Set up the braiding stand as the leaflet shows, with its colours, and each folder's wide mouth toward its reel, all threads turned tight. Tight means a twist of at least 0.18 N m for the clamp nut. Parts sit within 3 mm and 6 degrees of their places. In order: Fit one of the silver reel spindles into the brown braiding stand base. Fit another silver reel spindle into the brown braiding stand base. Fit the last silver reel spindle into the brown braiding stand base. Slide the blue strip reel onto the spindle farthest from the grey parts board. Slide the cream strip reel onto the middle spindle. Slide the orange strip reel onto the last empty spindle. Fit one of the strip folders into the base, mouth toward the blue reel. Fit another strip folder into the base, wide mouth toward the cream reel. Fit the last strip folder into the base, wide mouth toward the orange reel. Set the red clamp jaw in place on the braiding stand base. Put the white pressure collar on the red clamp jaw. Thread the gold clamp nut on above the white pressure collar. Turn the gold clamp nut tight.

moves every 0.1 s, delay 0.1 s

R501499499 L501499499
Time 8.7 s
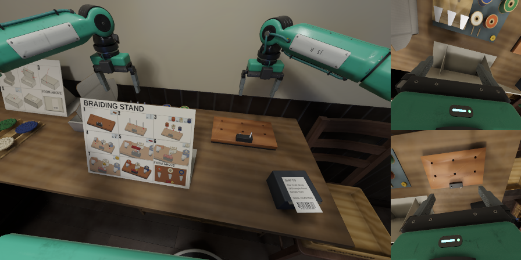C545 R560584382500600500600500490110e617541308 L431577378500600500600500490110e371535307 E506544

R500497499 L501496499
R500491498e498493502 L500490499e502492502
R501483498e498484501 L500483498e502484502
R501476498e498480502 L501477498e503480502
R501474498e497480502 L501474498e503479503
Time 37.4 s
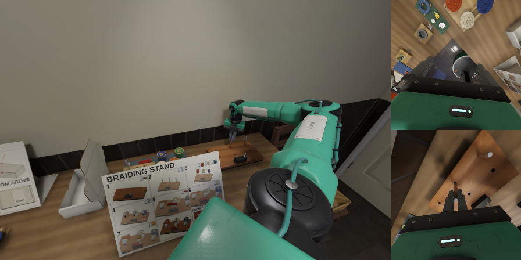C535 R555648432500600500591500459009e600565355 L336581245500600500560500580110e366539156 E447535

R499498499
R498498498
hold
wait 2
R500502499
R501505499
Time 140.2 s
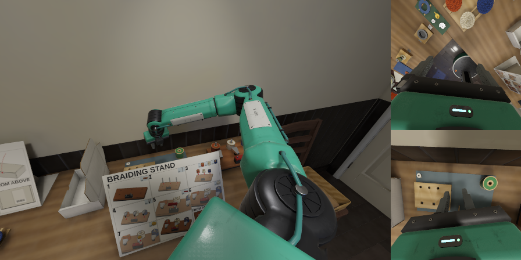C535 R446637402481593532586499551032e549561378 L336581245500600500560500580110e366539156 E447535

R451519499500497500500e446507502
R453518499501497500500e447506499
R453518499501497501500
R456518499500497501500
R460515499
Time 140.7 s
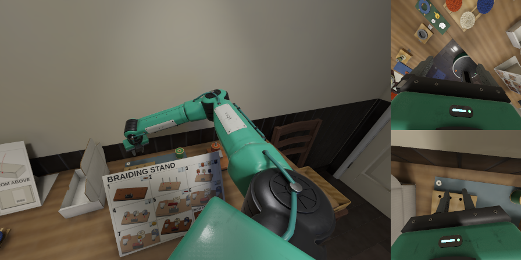C535 R419648401480593531583500556032e521565378 L337581245500600500560500580110e366540156 E447535

R466515500501498500500
R471515500
R480515500500499501500
R490515500500499501500
R497511500
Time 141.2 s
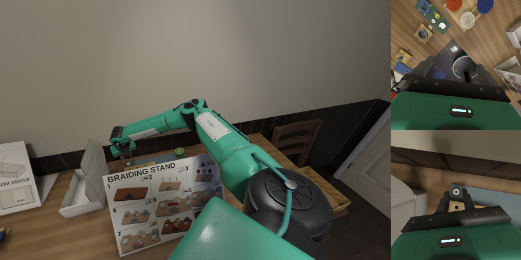C535 R403658401479593530581500558032e502572373 L337582244500600500560500580110e367539156 E447535

hold
R502500500
hold
hold
hold
hold
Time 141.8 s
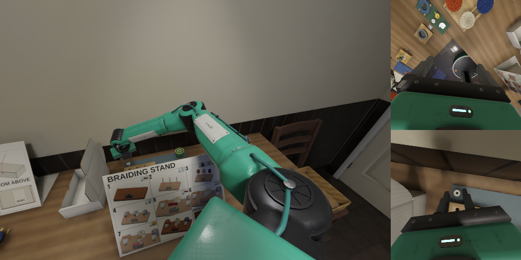C535 R403660401478593530581500559032e501574373 L337581244500600500560500580110e367540156 E447535

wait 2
R502508499
R502517499
R502518500
R502514500
R501509499
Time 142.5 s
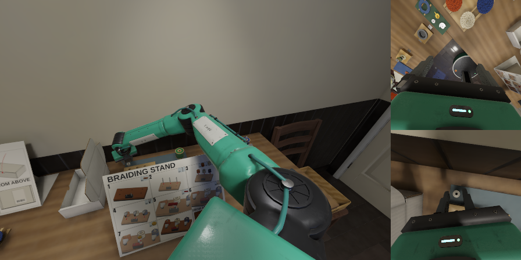C535 R403666401478593530581500559032e500577372 L337581244500600500560500580110e367540156 E447535

R501504499
R501501499
hold
R501500499500500500468
hold
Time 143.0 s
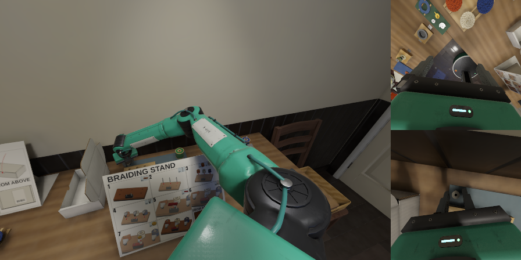C535 R403669401478593530581500559032e499579371 L337581244500600500560500580110e366540156 E447535

hold
hold
R501498500
R501493500
R501486499
R501480499
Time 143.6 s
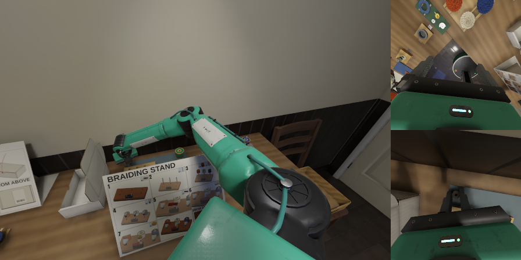C535 R403668401478593530581500559019e499578372 L337581244500600500560500580110e367540156 E447535

R502477500
R502484500
hold
R500499499
hold
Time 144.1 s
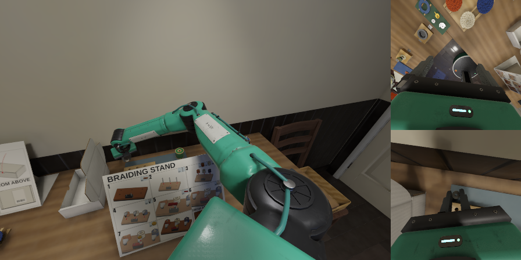C535 R403660401478593530581500559019e501574373 L337581244500600500560500580110e366540156 E447535

hold
hold
R513491500
R526484500500502500500
R538480501500503500500
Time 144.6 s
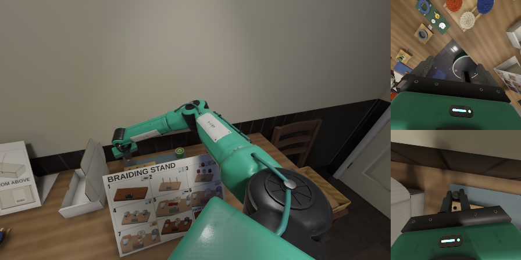C535 R407658401478593531581500558019e504573374 L337582244500600500560500580110e367540156 E447535

R544479500500503500500e539484510
R547478501499503500500e542484508
R549479501499503500500 Le499500504
R550479501500503500500e547490504
R550479500500503499500e545489501 Le500502504
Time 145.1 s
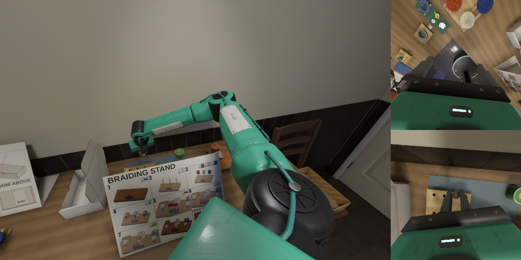C535 R431648402480593532585500553019e527566379 L337582244500600500560500580110e366539156 E447535

R549476500499504499500
R550478500499504499500
R549478501500503500500
R549478501500503500500
R550477501499504499500
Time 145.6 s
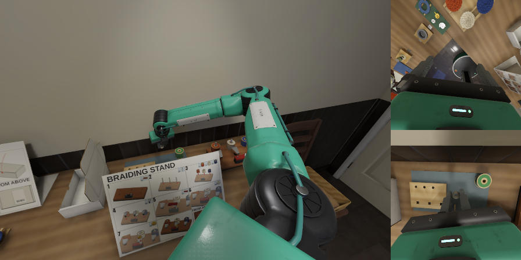C535 R458635403482593533588500548019e555561377 L336581245500600500560500580110e366539156 E447535

R549478500499504499500
R549478500500503500500
R549478501500503500500
R549478501500504500500
R549478500500504499500
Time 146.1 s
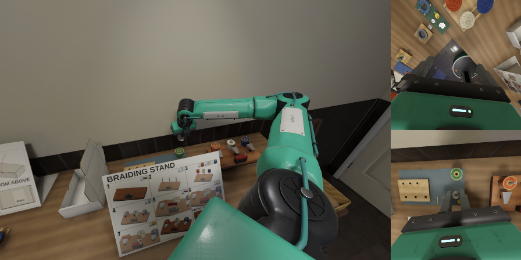C535 R485623404484593534591500542019e582563367 L336581245500600500560500580110e366539156 E447535

R550481500500503499500
R551485501500503500500
R552491501500503500500e535514468
R553497500500503499500e532517467
R552504500500504499500
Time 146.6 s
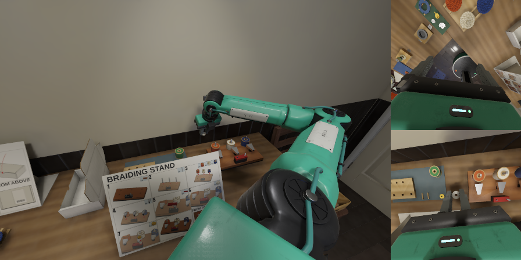C535 R513616405486593535593500537019e605569351 L336582245500600500560500580110e366539156 E447535

R552511500500504500500
R550516500501503500500
R548521500501503500500e521509466
R547523500500504500500e518509468
R547524500500504500500e516506469
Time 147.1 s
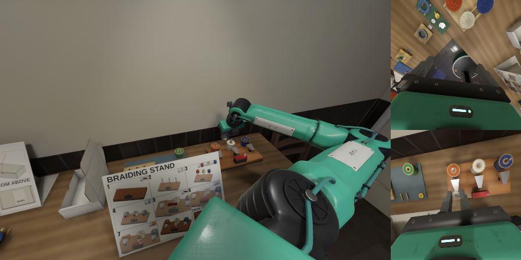C535 R541625406488593536595500531019e620576331 L336582245500600500560500580110e366539157 E447535

R545523500501503499500e513506471
R543522500501503499500e510507474
R538521500500503500500
R532520499500502500500
R524519499500502500500
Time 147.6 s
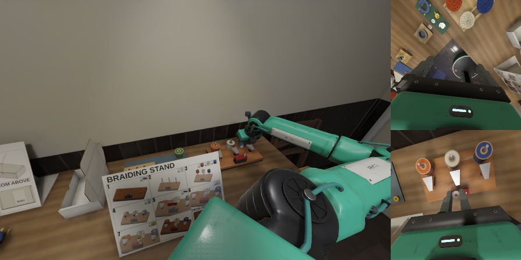C535 R564638406491593537597500525019e627580315 L336582245500600500560500580110e365539157 E447535

R517518499e502506492
R510515499
R504512499
R501506499
R500501498
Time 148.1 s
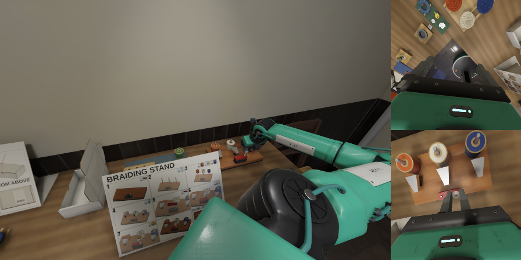C535 R570646406491593537597500524019e628581311 L336581245500600500560500580110e365539157 E447535

R500499498
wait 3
R500499499
R499499499
hold
hold
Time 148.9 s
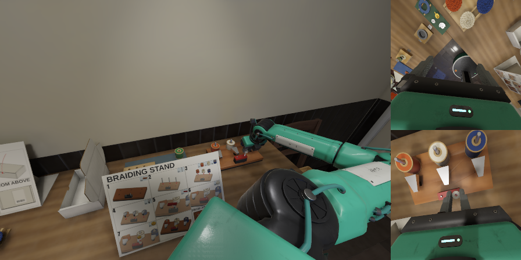C535 R570647406491593537597500524019e628581311 L336581245500600500560500580110e365539157 E447535

hold
R501502499
R501505499501501500500
R500505499
R500504499
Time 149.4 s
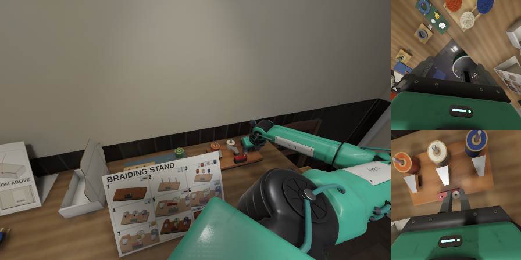C535 R570648406492592537597499523019e628581311 L336581245500600500560500580110e366539157 E447535

R500504499
R500504499
R500507498e499504501
R501511498e499504501
R501509499e499502502
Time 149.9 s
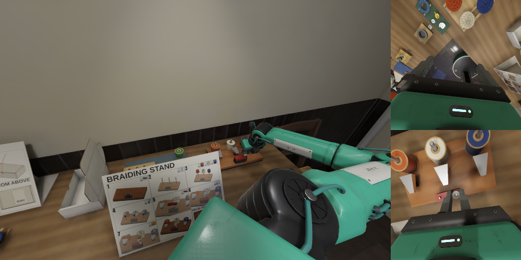C535 R570652406492592537597499523019e628582312 L336581245500600500560500580110e366539157 E447535

R500504499e499502502
R500501499
hold
hold
R501500499500500500510
hold
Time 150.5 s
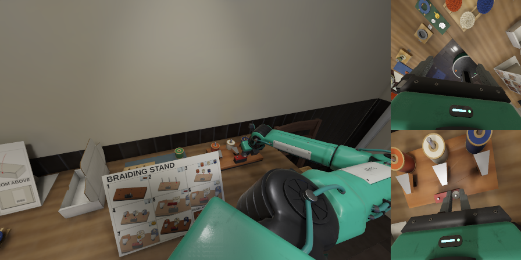C535 R570654407492592538597499523019e627582312 L336581245500600500560500580110e366539157 E447535

hold
hold
R499492499
R496479498499501500500
R488470496498502501511e499497504
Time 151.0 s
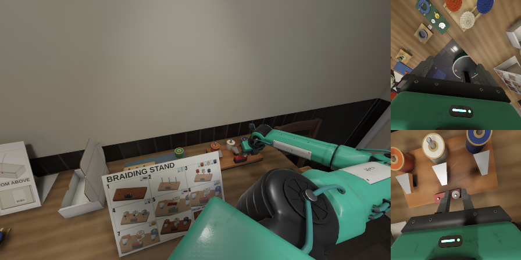C535 R570653406492592537597499523029e627582312 L336581245500600500560500580110e365539157 E447535

R476467493496504501500e496498512
R467467492495506501500e493495521
R462468491495506501500e491492526
R460468491495506501500e488495529
R460468490495506501500
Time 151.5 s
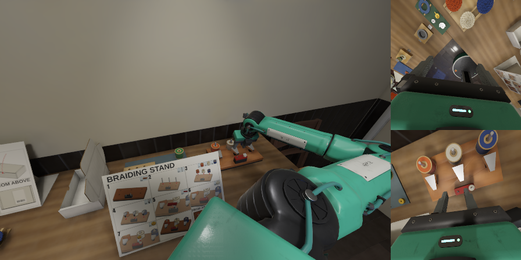C535 R556636403493595531599502515040e625579319 L336582245500600500560500580110e366539157 E447535

R460469490495506501500
R460471490495506501500
R457476489495506500500e478491537
R454484489495506500500e472490540
R452492489495506501500e470487539
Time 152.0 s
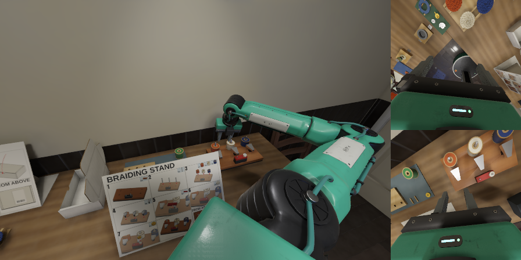C535 R533621398495597523600504502040e615575338 L336582245500600500560500580110e366539157 E447535

R451500488495506501500e467484538
R451505488495506500500e463483538
R451507488495506500500
R456515488495506500500
R465528490495506500500
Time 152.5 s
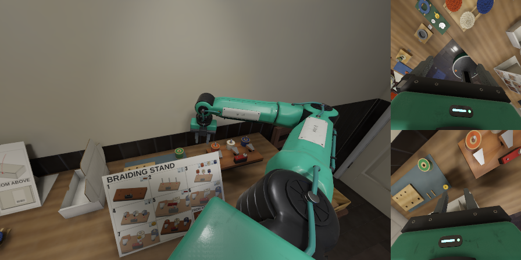C535 R505621392497599514599504490040e596567358 L336582245500600500560500580110e366539156 E447535

R475538493496506501500
R484544495496506501500
R490544496496505500500
R492541496496505500500
R494535497497505500500
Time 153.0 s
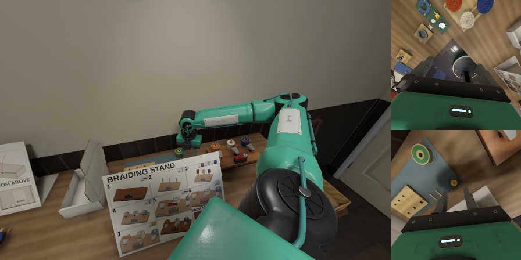C535 R492642388499600505598502478040e581564368 L336582245500600500560500580110e366539156 E447535

R495530497498504500500
R496525497498503500500
R499519498e488501506
R500513499e491499504
hold
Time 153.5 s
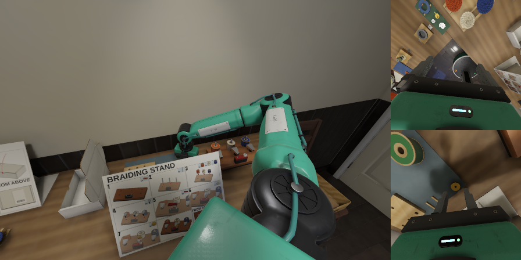C535 R489659387500600500596500472040e573565372 L336582245500600500560500580110e366539156 E447535

hold
hold
hold
R501511499
R501521499
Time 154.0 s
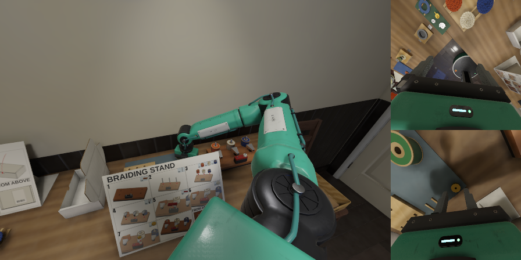C535 R489661388500600501596500472040e572565372 L336582245500600500560500580110e366539156 E447535

R500520499
R500514500
R501509499
R501504499
R501501499
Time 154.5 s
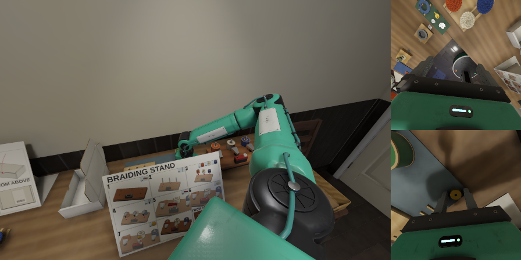C535 R489670387500600501596500472040e569567373 L336582245500600500560500580110e366539156 E447535

hold
R500499499500500500460
hold
hold
hold
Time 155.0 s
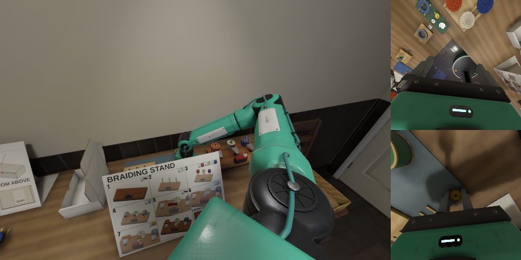C535 R489670388500600501596500472027e568567374 L336582245500600500560500580110e366539156 E447535

R501498499
R500493499
R500487499
R500480499
R501477498
R501484499
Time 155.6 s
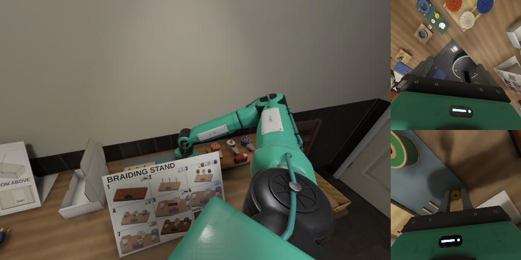C535 R489664387500600501596500472027e571567373 L336582245500600500560500580110e366539156 E447535

R500494499
hold
hold
R507486501500498500500
R514472502500496500500
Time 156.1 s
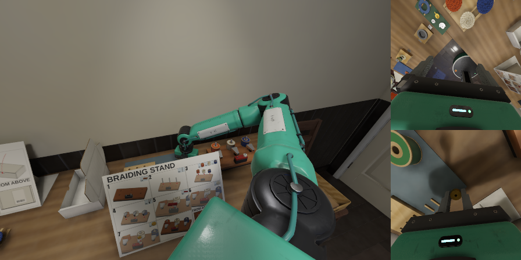C535 R489661387500600500596500472027e572566372 L336582245500600500560500580110e366539156 E447535

R521462503500495500500
R525456504500493500500
R527454504500493500500
R528455505500493500500
R532458506500492499500
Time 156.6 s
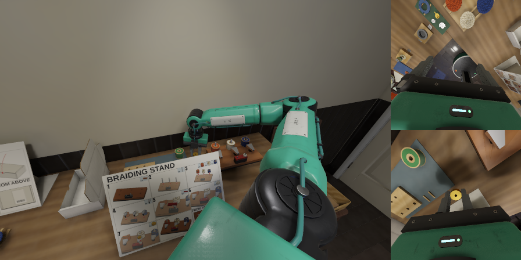C535 R502639390499600501599501483027e588565364 L336581245500600500560500580110e366539156 E447535

R538464507500492499500e527508478
R546479509499492499500e529512475
R551494510499492500500e530513472
R553504510500492500500e528511471
R553511510500492499500e525509472
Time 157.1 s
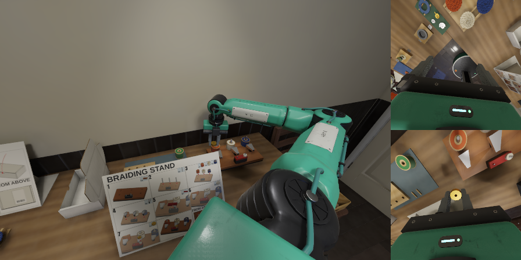C535 R526627396499600500600501499027e605570350 L336581245500600500560500580110e366539156 E447535

R551514510501493499500e520506475
R550515510501493499500e518505476
R549515509500492500500e515505478
R547515509500493500500e512504481
R543515508501494499500e510505483
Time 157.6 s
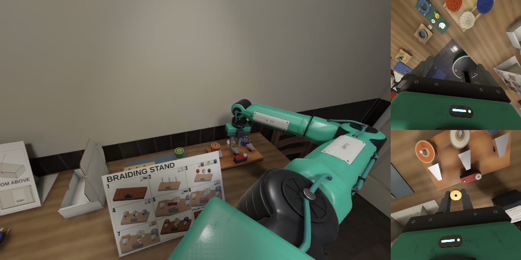C535 R554635402499600500599501514027e617574335 L336581245500600500560500580110e366539157 E447535

R537515506501494499500
R528515505500495500500
R520515503500497500500
R510514501500498500500
R504512499
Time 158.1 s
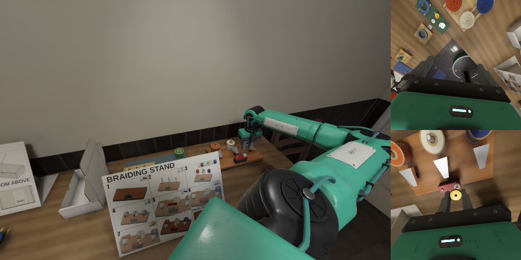C535 R570645405500600500597500522027e621575329 L336581245500600500560500580110e365539157 E447535

R501507498
hold
hold
R500498499
R500499499
R500501499
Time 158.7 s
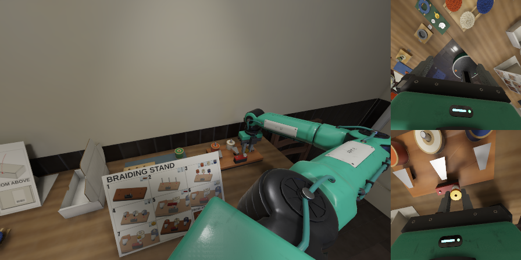C535 R570648405500600500597500523027e621575329 L336581245500600500560500580110e366539157 E447535

R500504499501500500500e499504501
R500505498
R500504498
R500503499
R500503499
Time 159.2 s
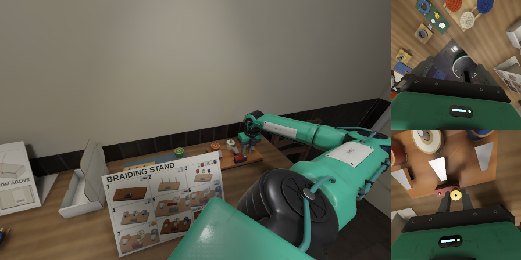C535 R570650405500600501597500523027e621576329 L336581245500600500560500580110e366539157 E447535

R500502499
R500502499
hold
hold
hold
R501501499500522500500e499502501
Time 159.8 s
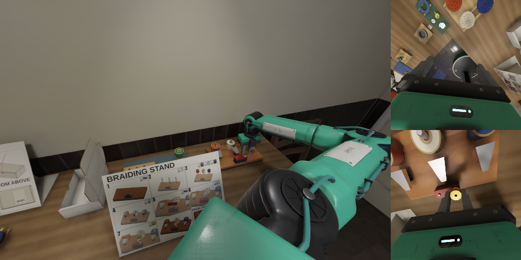C535 R570651406500600501597500523026e620576330 L336581245500600500560500580110e366539157 E447535

R501501499500544500500e499505500
R501501499500552500500
R501501499500553500500e499503501
R501501499500553500500e499507500
R501501499500553500500
